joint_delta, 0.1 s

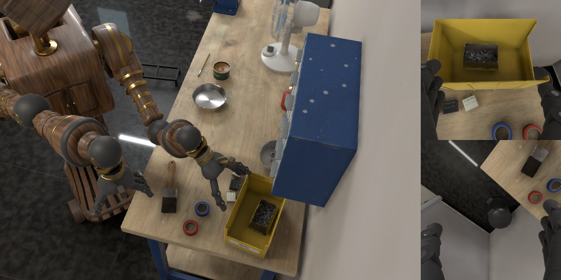R joints 111 -21 3 8 -112 -68, 679 11 296, 0 0 -100, 0 100 0, 126, tips 0 -75 145, 23 74 147, 0 74 147, -23 74 147. L joints 56 2 86 -20 -103 108, 754 338 181, 57 36 -74, 52 -85 -2, 126, tips 0 73 145, 23 -71 147, 0 -71 147, -23 -71 147. Torso joints 653. Camera 1220 -35 1253, -50 31 -81, 50 86 1

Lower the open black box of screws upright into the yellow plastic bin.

R498500503499499500500 L486482574490460512500t500500500i500500500m500500500r500499500
